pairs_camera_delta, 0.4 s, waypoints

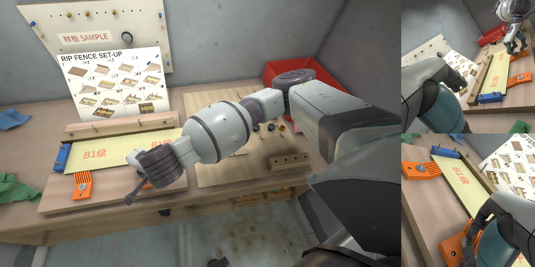R -193 146 629, -2 57 82, -71 -58 40, 8, tips 24 37 134, 27 75 136, 9 55 79. L -711 94 443, 26 37 89, -71 70 -9, 119, tips 21 14 152, 30 -130 154, 6 -130 154. Base. Head -27 54. Camera 654, 0 -59 -81

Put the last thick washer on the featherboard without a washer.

R: position x=+0 y=+5 z=+7 grip=-8 thumb thumb_x=+0 thumb_y=+7 thumb_z=-3 index index_x=+1 index_y=-7 index_z=-3 middle middle_x=+0 middle_y=+0 middle_z=+0 | L: index index_x=+0 index_y=+0 index_z=+0 middle middle_x=+0 middle_y=+0 middle_z=+0 | base forward=+0 left=+0 turn_left=+0.0 | head pan=+0.1 tilt=+0.0
